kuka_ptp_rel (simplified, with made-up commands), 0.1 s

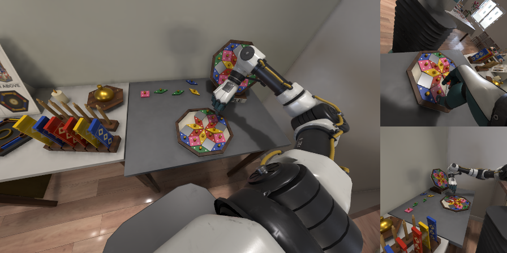R joints 20 76 101 118 -102 -83, 371 -418 862, 0 3 -100, -24 97 3, 17, tips 15 24 125, 15 70 125, 6 43 73, -10 41 64, -21 38 58. Torso joints 218. Base. Camera 131 -49 1300, 44 -37 -82, -54 -84 8

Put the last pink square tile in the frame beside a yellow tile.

PTP_REL {A1 3.11, A2 -2.81, A3 0.47, A4 -1.84, A5 -0.20, A6 5.55}
GRIP(17.0)
